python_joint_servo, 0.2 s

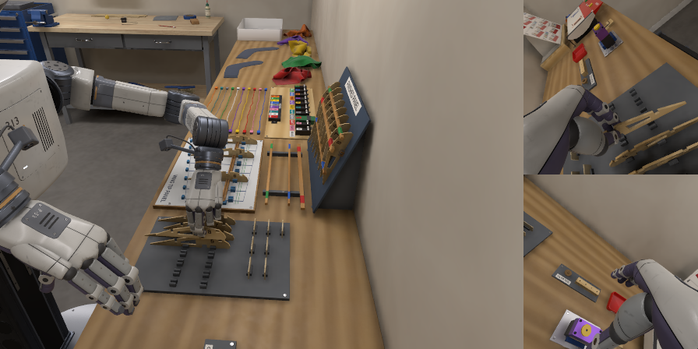R joints 79 88 -50 120 -96 84 -148, 450 -397 263, 0 -1 -100, 100 0 0, 96, tips 15 -12 123, 21 106 124, 4 106 125, -13 107 122, -28 104 102. L joints 71 21 -71 92 89 -65 -26, 507 -64 79, 0 -5 -100, 0 100 -5, 0, tips 15 -40 124, 24 -52 126, 6 -54 125, -9 -40 59, -21 -40 53. Torso joints 667. Base. Camera 691 -707 646, -6 84 -54, 100 7 1
right.servo_j([1.387, 1.528, -0.875, 2.101, -1.673, 1.472, -2.578])
right.gripper.move(0.096)
right.move_thumb(0.015, -0.012, 0.123)
right.move_index(0.021, 0.106, 0.124)
right.move_middle(0.004, 0.106, 0.125)
right.move_ring(-0.013, 0.107, 0.122)
right.move_little(-0.028, 0.104, 0.102)
left.servo_j([1.234, 0.372, -1.239, 1.614, 1.546, -1.140, -0.445])
left.gripper.move(0.000)
left.move_thumb(0.015, -0.040, 0.124)
left.move_index(0.024, -0.052, 0.126)
left.move_middle(0.006, -0.054, 0.125)
left.move_ring(-0.009, -0.040, 0.059)
left.move_little(-0.021, -0.040, 0.053)
torso.move(0.667)
base.move(0.000, 0.000, 0.000)

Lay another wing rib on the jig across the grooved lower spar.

right.servo_j([1.388, 1.525, -0.874, 2.102, -1.674, 1.475, -2.576])
left.servo_j([1.229, 0.449, -1.205, 1.650, 1.589, -1.170, -0.486])
left.move_thumb(0.017, -0.054, 0.119)
left.move_index(0.022, -0.045, 0.123)
left.move_middle(0.005, -0.048, 0.122)
left.move_ring(-0.009, -0.041, 0.057)
left.move_little(-0.021, -0.041, 0.052)
